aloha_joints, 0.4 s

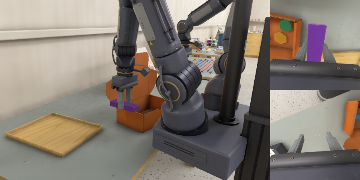R joints -34 4 -41 119 -21 57 4, 342 -289 211, 0 0 -100, 1 100 0, 60. L joints 3 15 15 133 -36 43 48, 310 183 138, 0 0 -100, -13 99 0, 39. Torso joints 513. Base. Camera -296 805 462, 64 -72 -29, -74 -67 2
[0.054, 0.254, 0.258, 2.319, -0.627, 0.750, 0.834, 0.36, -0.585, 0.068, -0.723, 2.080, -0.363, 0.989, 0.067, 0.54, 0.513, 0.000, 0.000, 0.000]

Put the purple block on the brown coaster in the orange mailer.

[-0.288, 0.503, 0.343, 2.185, -0.640, 0.802, 1.210, 0.27, -0.585, 0.068, -0.723, 2.081, -0.363, 0.988, 0.066, 0.54, 0.513, 0.000, 0.000, 0.000]
